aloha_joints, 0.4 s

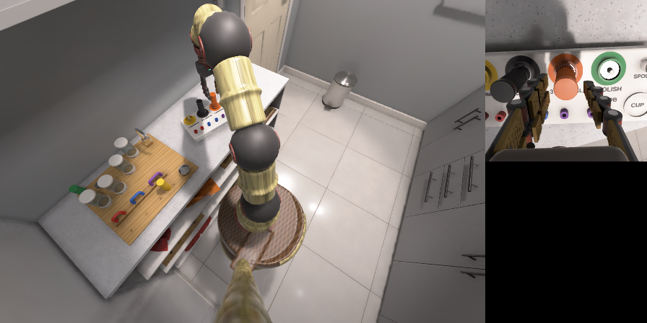R joints 37 22 24 73 0 61 -18, 562 -397 144, 0 -1 -100, -32 -95 1, 48. Torso joints 174. Base. Camera 13 134 795, 25 -37 -89, -83 -55 0
[0.640, 0.387, 0.418, 1.266, -0.008, 1.061, -0.314, 0.37, 0.174, 0.000, 0.000, 0.000]

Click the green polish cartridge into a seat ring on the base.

[0.571, 0.326, 0.406, 1.298, -0.009, 1.107, -0.245, 0.37, 0.174, 0.000, 0.000, 0.000]
